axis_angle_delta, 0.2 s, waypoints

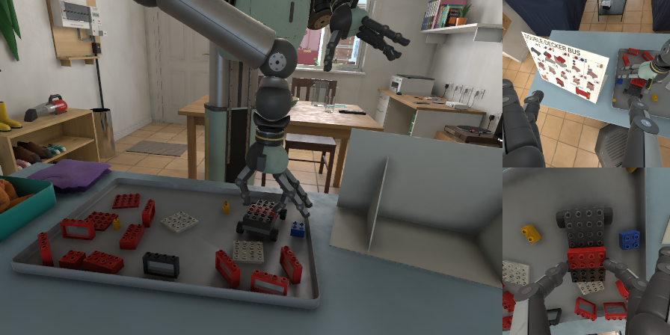R 504 -271 76, -1 -2 -100, 77 63 -2, 54, tips 0 -37 145, 23 102 130, 0 34 147, -23 102 130. L 497 -16 393, 62 -17 -77, -50 -84 -22, 126, tips 0 76 145, 23 -103 129, 0 -74 147, -23 -103 129. Base. Camera 984 -638 410, -76 52 -38, 54 84 6

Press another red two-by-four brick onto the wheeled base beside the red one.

right position: -0.9 -2.5 1.1; rotation: 0.01 0.02 -1.00 3.8; gripper: 5.1; thumb: 0.0 0.2 0.0; index: 0.0 0.1 -0.1; middle: 0.0 0.0 0.0; ring: 0.0 0.0 0.0
left position: 0.0 0.0 0.0; thumb: 0.0 0.0 0.0; index: 0.0 0.1 0.0; ring: 0.0 0.1 0.0
base: 0.0 0.0 0.0
